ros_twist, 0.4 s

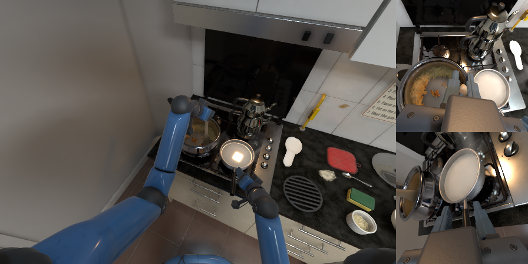R 463 -197 201, 82 8 -57, -32 -76 -56, 42. L 676 -52 366, 57 -47 -67, -64 -77 0, 14. Base. Head 0 50. Camera 107 0 911, 64 0 -77, 0 -100 0

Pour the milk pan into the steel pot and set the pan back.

right_twist: {linear: {x: 0.000, y: 0.000, z: 0.000}, angular: {x: 0.00, y: 0.00, z: 0.00}}
right_gripper: {position: 0.042}
left_twist: {linear: {x: 0.111, y: -0.051, z: 0.002}, angular: {x: 0.00, y: 0.00, z: 0.00}}
left_gripper: {position: 0.000}
cmd_vel: {linear: {x: 0.000, y: 0.000}, angular: {z: 0.000}}
head: {pan: 0.00, tilt: 0.00}
